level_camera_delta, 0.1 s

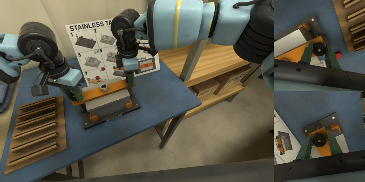R -29 346 354, -1 100 0, 20 0 -98, 39. L -226 346 263, 0 100 0, -97 0 26, 30. Base. Head -5 50. Camera 466, 0 77 64, 100 0 0

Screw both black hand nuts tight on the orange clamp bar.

R500500500500500500507 L500501500500500500517 B500500500
